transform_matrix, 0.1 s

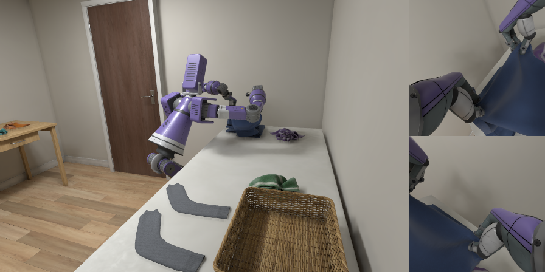R 605 -221 969, 8 5 -100, 85 52 9, 1, tips 20 32 124, 21 50 126, 4 47 126, -13 47 122. L 502 -45 969, 4 0 -100, -99 -11 -4, 3, tips 16 -32 124, 21 -50 126, 5 -49 126, -13 -48 122. Base. Camera -969 -1476 1393, 60 74 -30, 77 -64 -5
right matrix: -0.520 0.851 0.075 0.605 0.854 0.518 0.047 -0.221 0.001 0.088 -0.996 0.969; gripper: 0.001; thumb: 0.020 0.032 0.124; index: 0.021 0.050 0.126; middle: 0.004 0.047 0.126; ring: -0.013 0.047 0.122
left matrix: 0.106 -0.994 0.036 0.502 -0.994 -0.106 0.003 -0.045 0.001 -0.036 -0.999 0.969; gripper: 0.003; thumb: 0.016 -0.032 0.124; index: 0.021 -0.050 0.126; middle: 0.005 -0.049 0.126; ring: -0.013 -0.048 0.122
base: 0.000 0.000 0.000

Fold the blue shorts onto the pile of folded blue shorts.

right matrix: -0.504 0.858 0.102 0.589 0.864 0.501 0.056 -0.230 -0.003 0.116 -0.993 0.988; gripper: 0.000; thumb: 0.020 0.072 0.104; index: 0.018 0.024 0.112; middle: 0.005 0.034 0.118
left matrix: 0.061 -0.997 0.053 0.487 -0.998 -0.061 0.002 -0.053 0.001 -0.053 -0.999 0.988; gripper: 0.000; thumb: 0.021 -0.073 0.103; index: 0.017 -0.024 0.111; middle: 0.005 -0.035 0.118; ring: -0.012 -0.046 0.122
